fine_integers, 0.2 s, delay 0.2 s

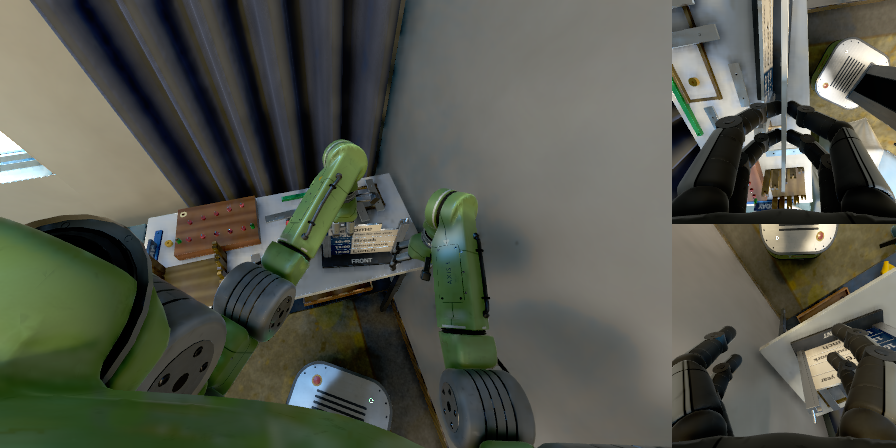R 444 -93 232, 0 0 -100, 0 100 0, 104, tips 18 -60 147, 18 60 146, -18 60 146, -18 -60 146. L 488 131 253, 0 1 -100, -92 -39 -1, 0, tips 19 8 146, 18 -8 146, -18 -7 146, -18 9 146. Base. Camera 99 22 894, 52 17 -84, 31 -95 0
44394,-9321,23234,-3,-31405,27,10374,1842,-5993,14660,1842,5981,14649,-1842,5981,14649,-1842,-5993,14650,48805,13108,25325,-26126,17238,61,0,1856,783,14615,1842,-794,14642,-1842,-730,14630,-1842,853,14566,0,0,0

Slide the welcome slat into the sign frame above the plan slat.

44420,-9367,23213,-3,-31408,16,10426,1842,-5951,14695,1842,6017,14642,-1842,6017,14642,-1842,-6030,14643,53506,6959,26457,-25984,17621,-28,0,1855,-782,13776,1842,1491,13393,-1842,1526,13396,-1842,-1218,13406,-15,-6,-1
